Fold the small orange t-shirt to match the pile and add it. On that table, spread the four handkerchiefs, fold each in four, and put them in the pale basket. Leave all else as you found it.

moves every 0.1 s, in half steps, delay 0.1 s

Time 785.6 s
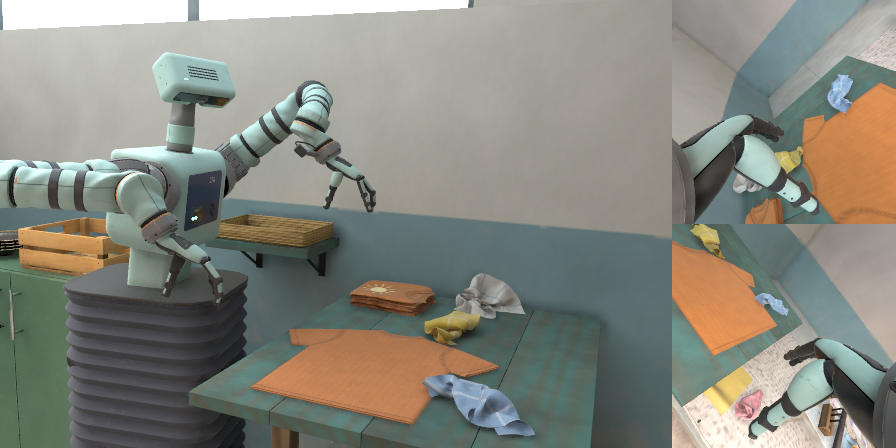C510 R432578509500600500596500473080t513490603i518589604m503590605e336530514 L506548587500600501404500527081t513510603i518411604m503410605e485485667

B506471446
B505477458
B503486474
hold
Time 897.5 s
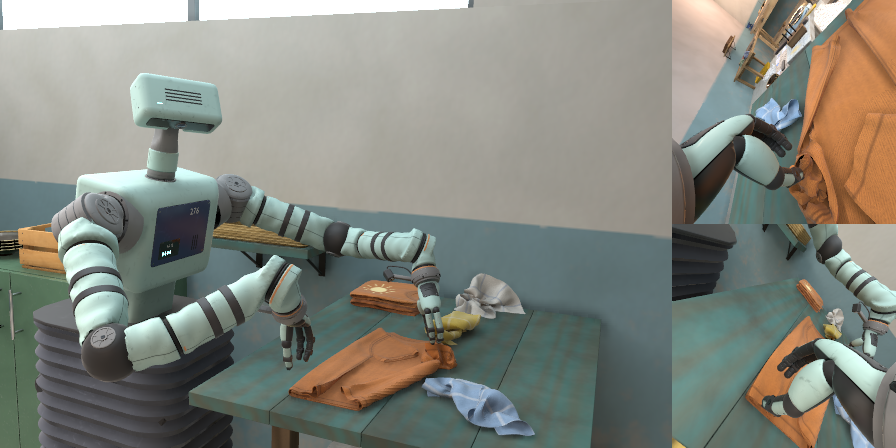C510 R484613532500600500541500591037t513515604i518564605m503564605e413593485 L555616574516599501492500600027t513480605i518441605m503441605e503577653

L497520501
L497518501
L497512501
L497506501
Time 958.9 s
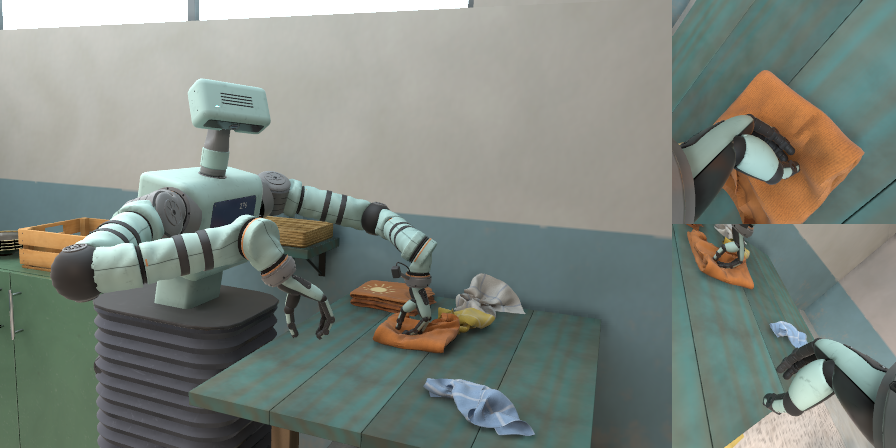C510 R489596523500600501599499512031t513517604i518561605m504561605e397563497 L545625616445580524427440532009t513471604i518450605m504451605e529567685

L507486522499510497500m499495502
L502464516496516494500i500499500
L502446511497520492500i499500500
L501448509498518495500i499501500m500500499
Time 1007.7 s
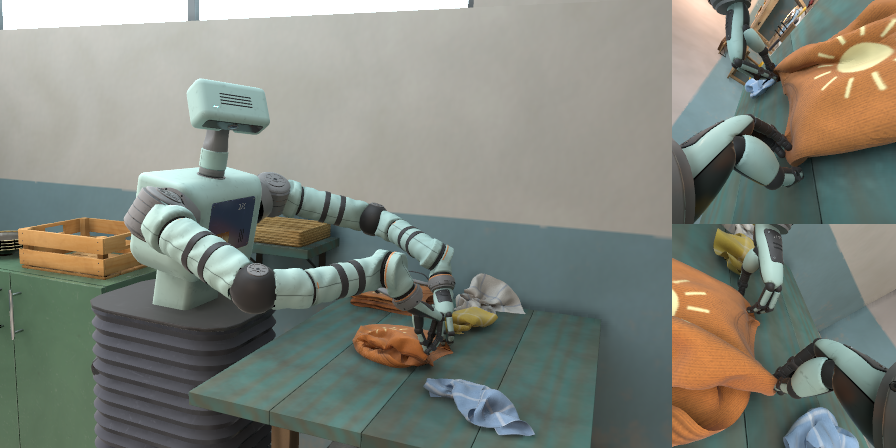C510 R552618566501600495596500528000t511538604i519543606m503537604e464577526 L567626604509600501493499600021t513478605i518444605m503444606e527568689

Lt500495500i500505500m500506500
Lt500496500i500505500m500506500
Lt500496500i500505500m500506500
Lt500496500i500506500m500506500
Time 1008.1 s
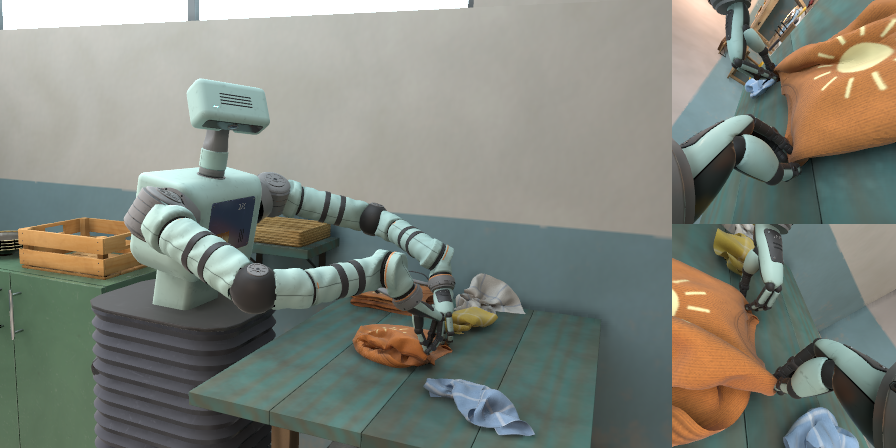C510 R552618566501600495596500528000t511538604i519543606m503537604e464577526 L567626604509600501493499600010t513473605i518450606m503452606e527568689

Lt500495500i500506500m500506500
Lt500495500i500506500m500506500
Lt500495500i500507499m500506499
Lt500494500i500507498m500505499
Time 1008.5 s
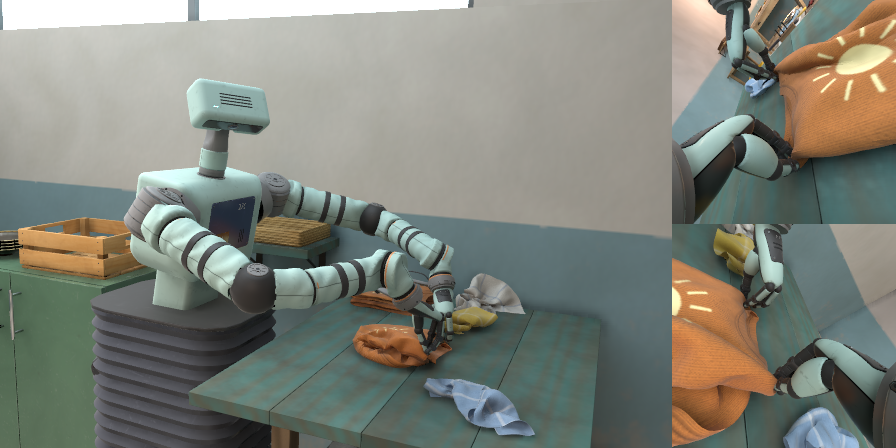C510 R552618566501600495596500528000t511538604i519543606m503537604e464577526 L567626604509600501493499600000t513469605i518455606m503459606e527568689

Lt500493500i500507498
Lt500493499i500503499m500501500
Lt502481492i498513494m501506497
Lt504465483i496524488m502510494
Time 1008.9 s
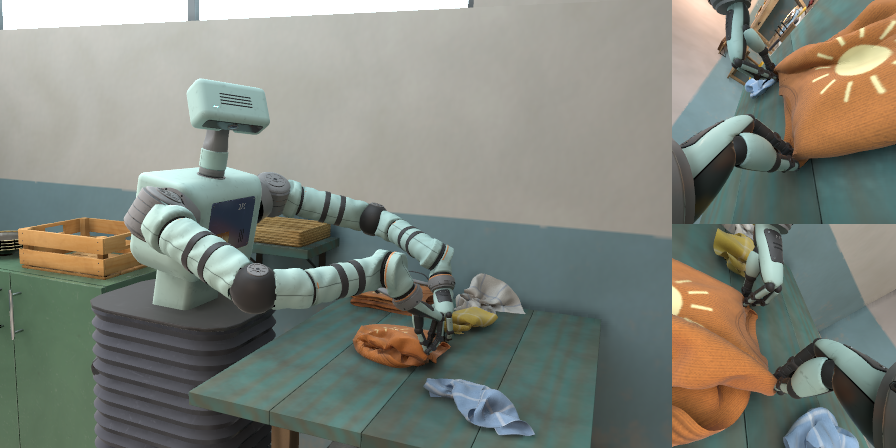C510 R552618566501600495596500528000t511538604i519543606m503537604e464577526 L567626604509600501493499600000t512468606i518457606m503462605e527568689

Lt506455473i495530482m502513492
hold
hold
hold
hold
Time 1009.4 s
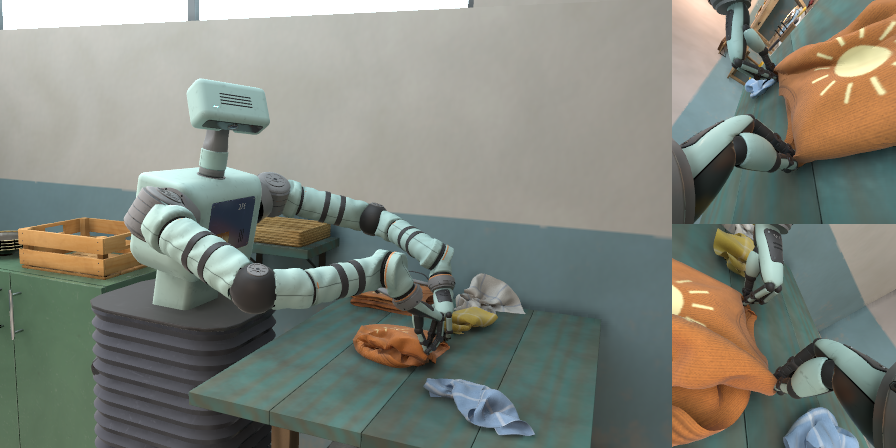C510 R552618566501600495596500528000t511538604i519543606m503537604e464577526 L567626604509600501493499600000t512466606i519457606m504467603e527568689

R496492500502502501500 L496486500500494500500
R494488500504504500500 L495474502499486502500
R492482499504508500500 L494462504499480504500
R487478499506510502500 L492454505499476504500
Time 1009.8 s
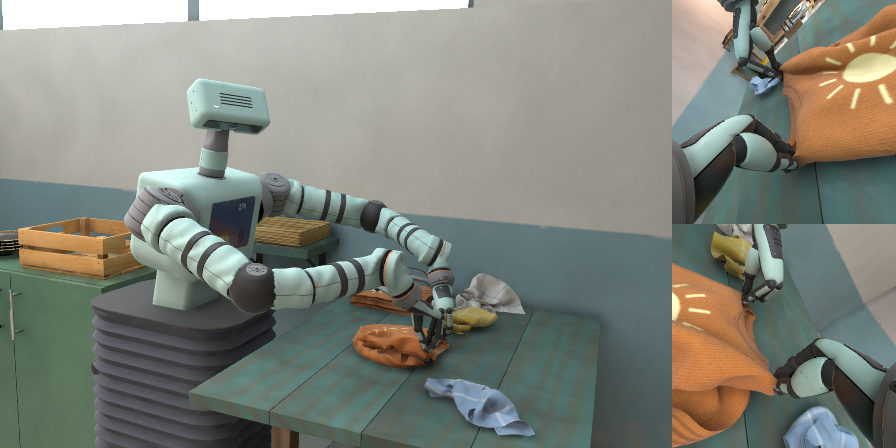C510 R551617566501600497597500525000t511538604i519543606m503537604e464576525 L567622605507600501483500599000t512466606i519457606m504467603e528564691

R485472501506508500500 L491450507499476504500t507458474
R485470501504506500500 L488450508497478503500
R484468502501506496500 L486450508495480502500
R481466504501506496500 L484452507496482500500
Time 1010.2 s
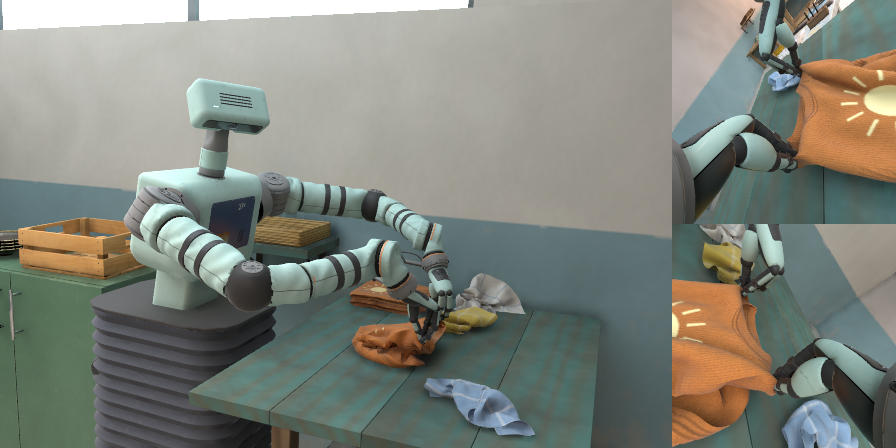C510 R548611567502600500598498519000t511538604i519543606m503537604e462574522 L564611606505600500466502594000t512465605i519457606m504467603e527557696

R479464505501506496500 L484452509496482500500
R478460507500506496500 L482452508496482500500
R477456508500506496500 L479452509496482500500
R475454510501504496500 L479454511495484502500
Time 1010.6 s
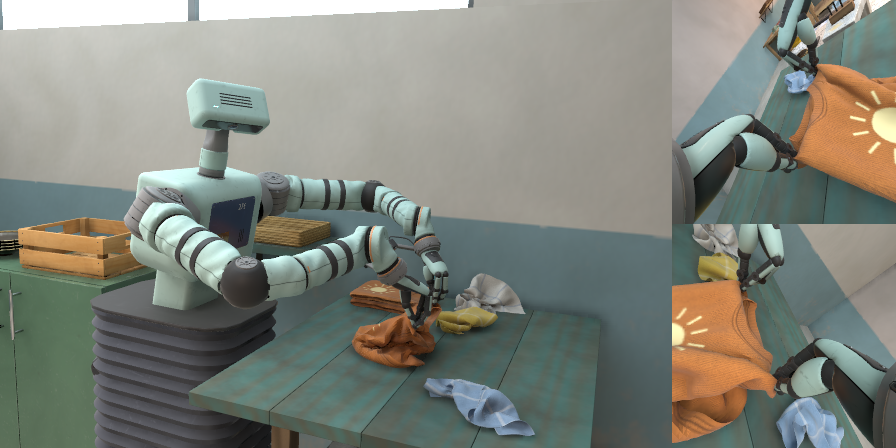C510 R544603568505600500599495515000t511538604i519543606m503537604e461571519 L561601608505600497453505588000t512465605i519457606m504467603e526551701

R473450509501504496500 L477454510495484502500
R473450509501504496500 L475456510496484500500
R478458507501504498500 L479466509496486500500
R483468506501504498500 L485474505497490501500
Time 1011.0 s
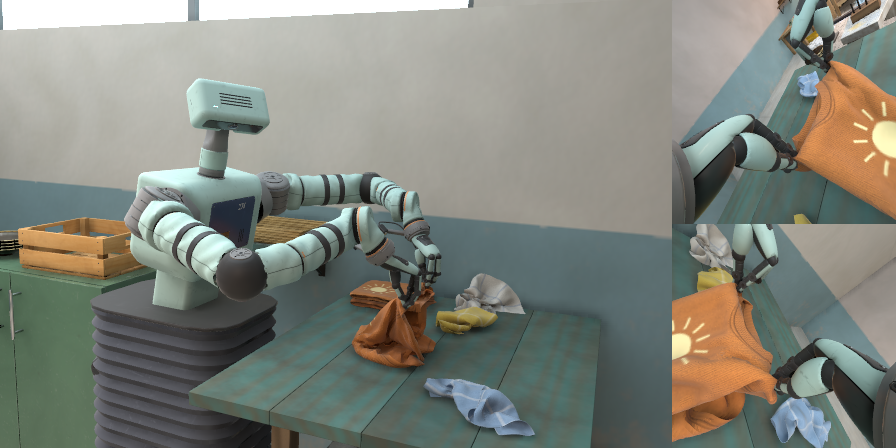C510 R539593570508600501599492512000t511538604i519543606m503537604e459567516 L556592610505600493443509582000t512465605i519457606m504467603e525546705

R490482503 L492484503
R496494500 L496494500
hold
hold
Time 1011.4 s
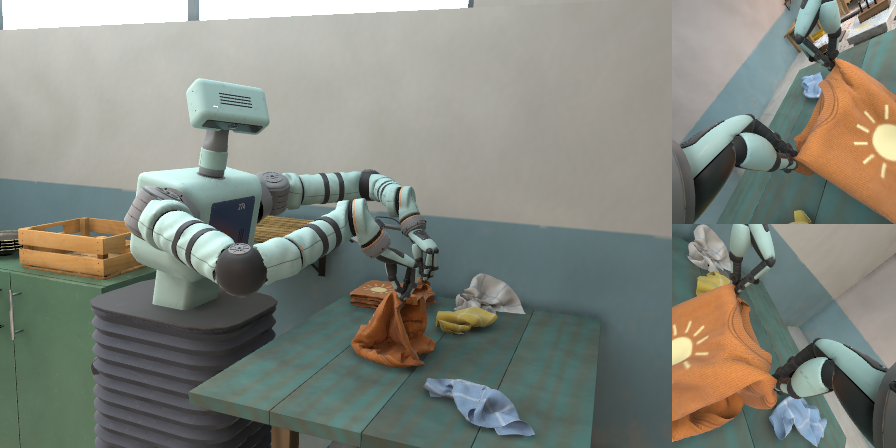C510 R538591571509600501599491511000t511538604i519543606m503537604e459566516 L556591610505600493441508581000t512465605i519457606m504467603e525546705

hold
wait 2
R497492501 L496492500
R496480500e499482504 L496480500e497488497
R496468500e493468506 L498468499499500497500e495478496
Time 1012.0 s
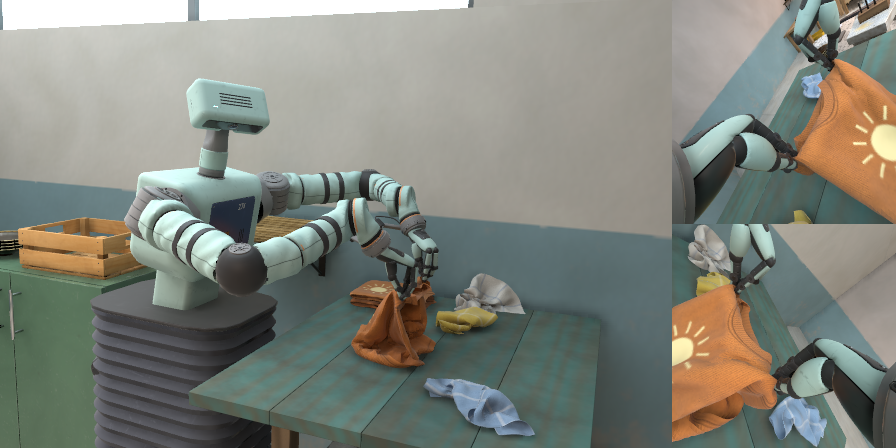C510 R538589571509600501599491511000t511538604i519543606m503537604e459564516 L556589611505600493442508581000t512465605i519457606m504467603e524544705

R496458500e490458509 L496460500e491472495
R496454500e489454511 L493454502e491468495
R496448500e491448512 L497446501e492462493
R497448501499500497500e492450510 L498448499e492462493
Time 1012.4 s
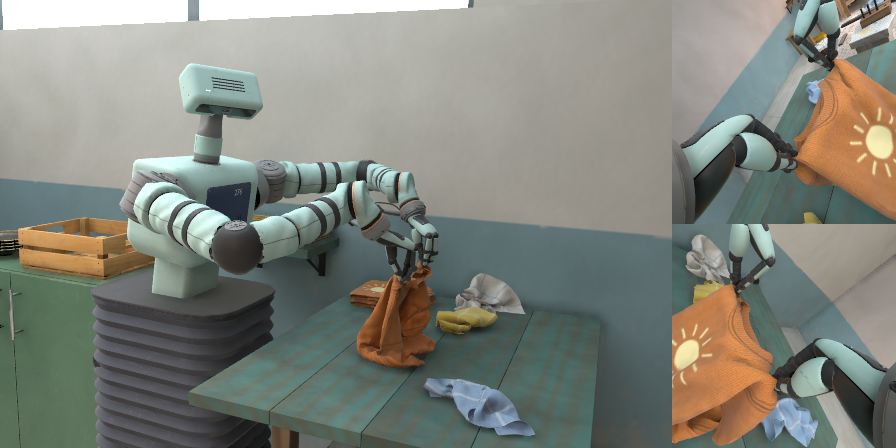C510 R537579571509600501599491511000t511538604i519543606m503537604e457553518 L555579611506600493442509581000t512465605i519457606m504467603e522536705

R498454499e492454510 L498454499e492464493
R498458499500500500500e492458510 L498458499e492466493
R498458499e494458510 L498458499e494466493
R498458499e494458510 L498456499e494466493
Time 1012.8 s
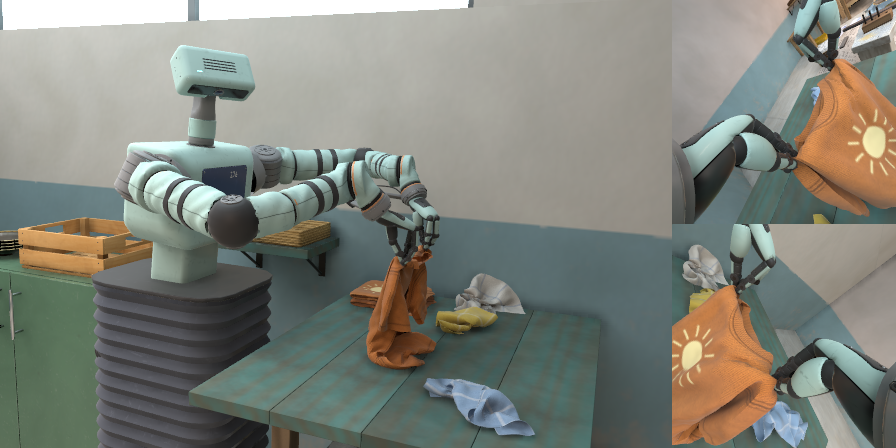C510 R538569571509600501599491511000t511538604i519543606m503537604e455542520 L555569611505600493442509581000t512465605i519457606m504467603e520527704

R498456499e494458510 L497456501e494466493
R498460499e494460510 L497460501e494466493
R496460500e495460509 L498460499e494466493
R496458499e495460509 L498458499e494466493
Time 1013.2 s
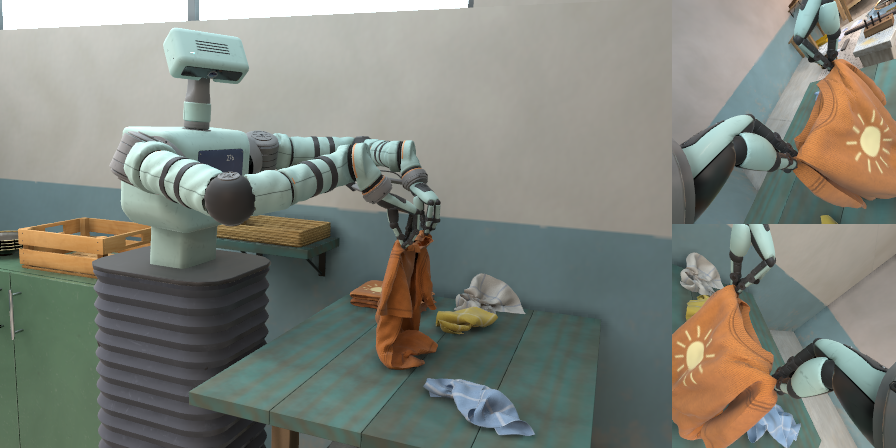C510 R538560571509600500599491511000t511538604i519543606m503537604e453533522 L555560611506600493442509581000t512465605i519457606m504467603e518519704

R498458499e496460509 L496460499e494466493
R497456501e496458509 L498458499e496464494
R498460499e496460509 L497458501e496466494
R498460499e496458509 L497458501e496464494
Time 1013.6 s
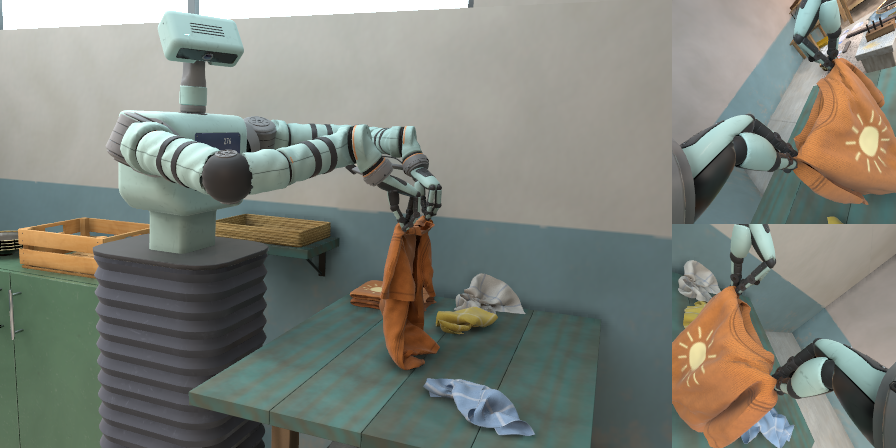C510 R538551571509600501599491511000t511538604i519543606m503537604e452523523 L555551611506600493442509581000t512465605i519457606m504467603e517511703

R498456499e497458507 L498456499e497464492
R498458499502500501500e499460508 L498458499500498500500e497466492
R497464501e499464508 L498464499e496470494
R497470501e497468507 L498472499e498474495
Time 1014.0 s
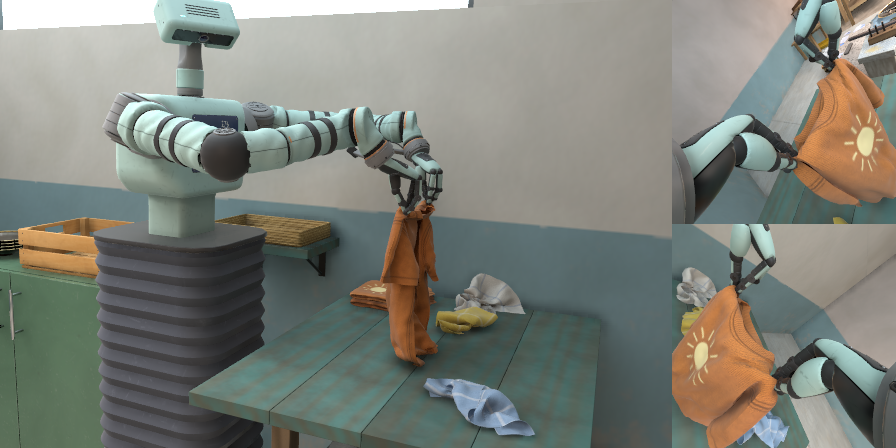C510 R538543571509600501599491511000t511538604i519542606m503537604e451514525 L556543610506600493441509580000t512465605i519457606m504467603e516503703

R496482499 L497482501
R496492499
hold
hold
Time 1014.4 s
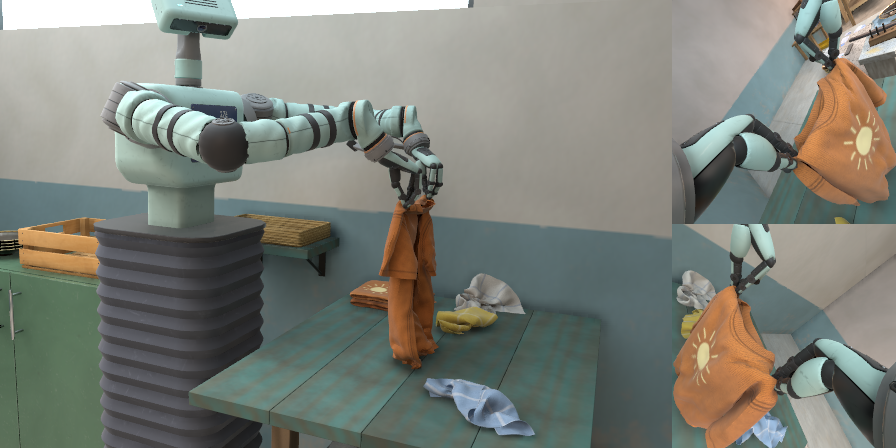C510 R538541571509600501599491511000t511538604i519542606m503537604e451512525 L556541611505600493441509580000t512465605i519457606m504467603e515501702

hold
hold
hold
hold
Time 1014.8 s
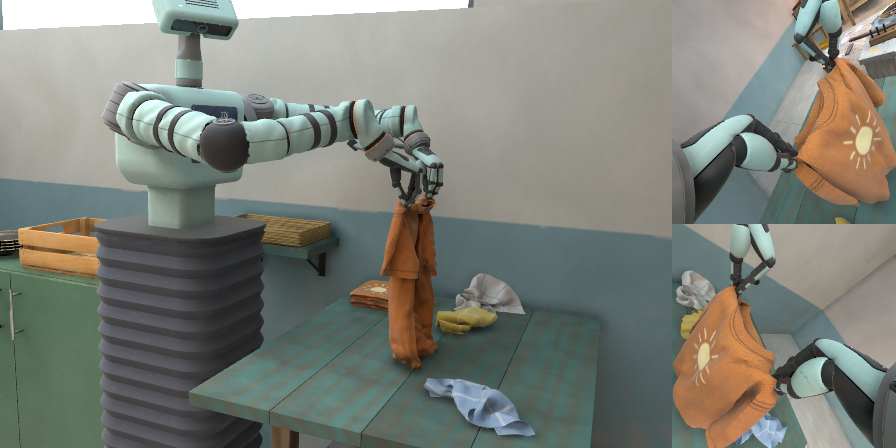C510 R538541571509600501599491511000t511538604i519542606m503537604e451512525 L556541611506600493441509580000t512465605i519457606m504467603e515501703

hold
R498496499
R496490499 L496490499
R494478500500502496500 L496478500497500497500
R493466502500502489500 L492464503491500495500
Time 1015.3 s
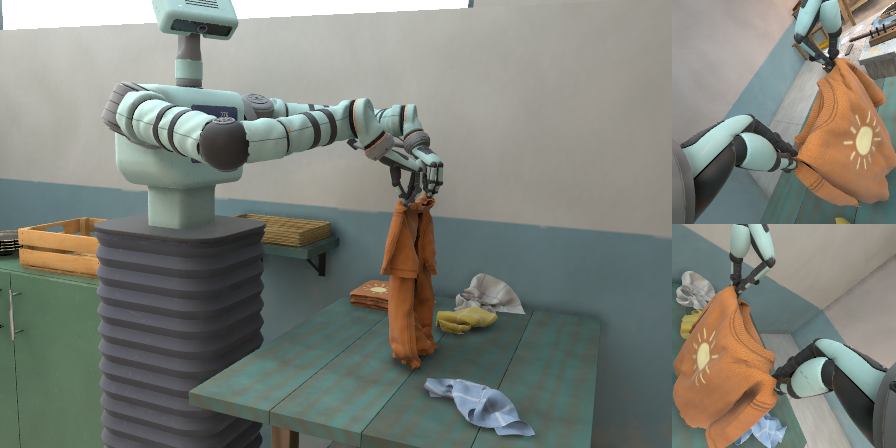C510 R538539571510599501599490510000t511538604i519542606m503537604e451511524 L556539611506599492441510580000t512465605i519457606m504467603e515500703

R491452501502500484500 L490452503488498491500
R489446500503502482500 L492446505487498489500
R489446500500502483500 L490444503485500490500
R491444501500502483500 L492444503485498490500
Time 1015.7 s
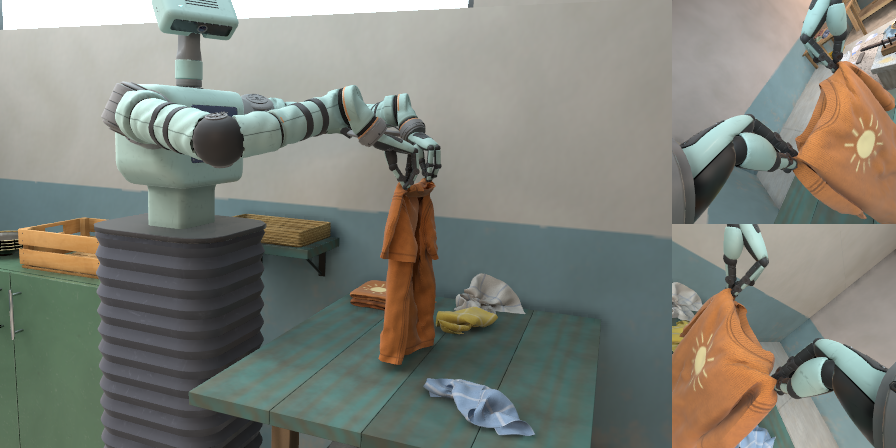C510 R537529571523597502597477509000t511538604i519542606m503537604e448509521 L554529611514597482442523578000t512465605i519457606m504467603e514498708

R491446501503502482500 L492444503485498490500
R491446501503502482500 L492446503487498490500
R491446501500502483500 L492446503487498490500
R491452501501502486500 L492452503487500490500
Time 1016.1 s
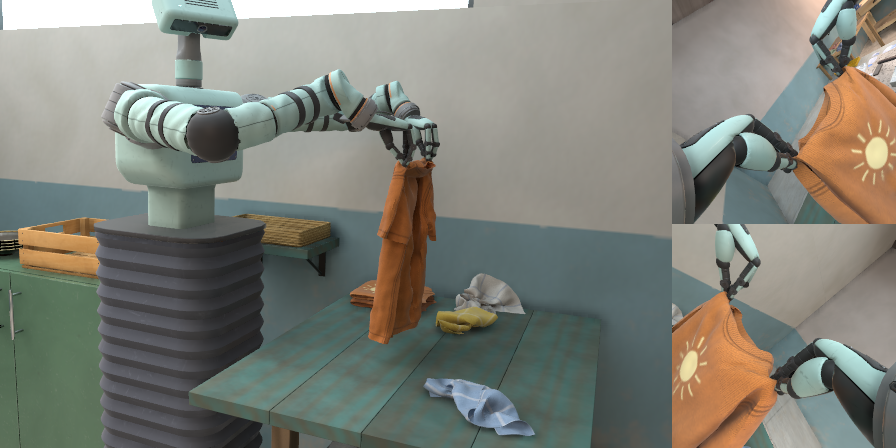C510 R536517571536593502593464507000t511538604i519542606m503537604e447507519 L554517611522593472443536574000t512465605i519457606m504467603e512495712

R493462502502502488500 L494462504490500492500
R496474500501500492500 L495476502493500495500
hold
L496496499
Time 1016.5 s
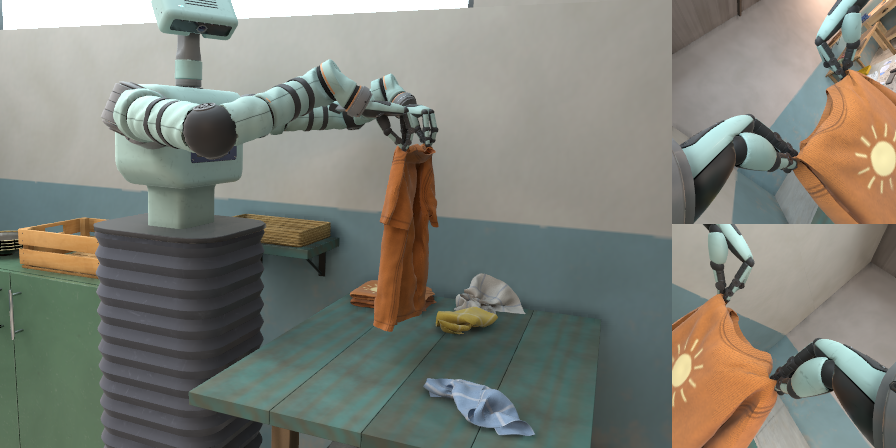C510 R535512571542591503591458507000t511538604i519542606m503537604e446506518 L553512612525591467444542572000t512465605i519457606m504467603e511495714

hold
hold
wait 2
L497496501
hold
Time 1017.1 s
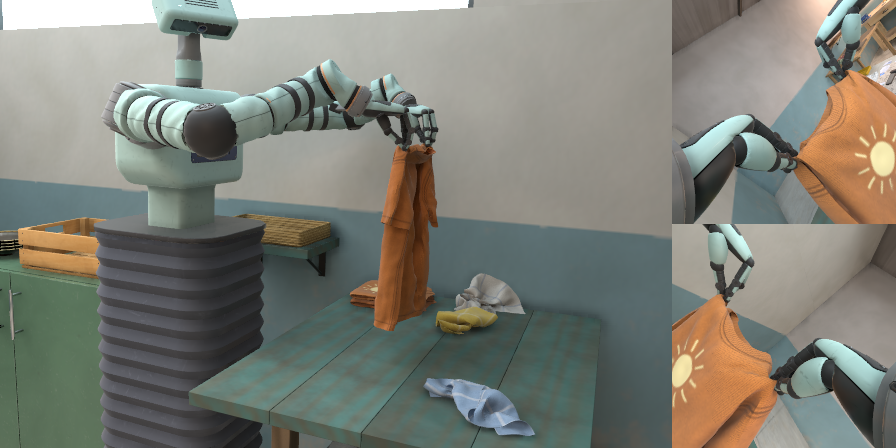C510 R535512571542591503591458507000t511538604i519542606m503537604e446506518 L553512612525591467444542572000t512465605i519457606m504467603e511495714

hold
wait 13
R520496488501500498500 L521496489
R547496478500500496500 L547498478499498497500
R573498468500500496500 L571498467497498497500
